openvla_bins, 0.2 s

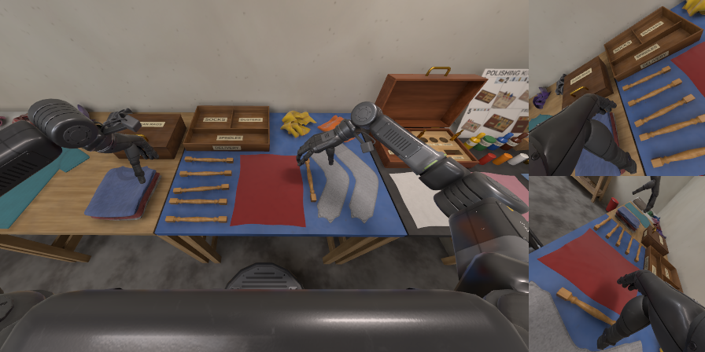R 191 -50 661, 0 58 82, -100 -1 1, 96, tips 15 -12 123, 21 106 124, 4 106 125, -13 107 122, -28 104 102. L -357 -29 543, 10 72 68, 16 66 -73, 96, tips 15 12 123, 21 -106 124, 4 -106 125, -13 -107 122, -28 -104 102. Base. Head 0 54. Camera 623, 0 -58 -82

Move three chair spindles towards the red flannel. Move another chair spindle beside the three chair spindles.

128 128 128 128 128 128 255 128 128 128 128 128 128 128 128 128 128 128 128 128 128 128 157 143 157 127 129 140 255 128 128 128 128 128 128 128 128 128 128 128 128 128 128 128 128 128 128 128 128
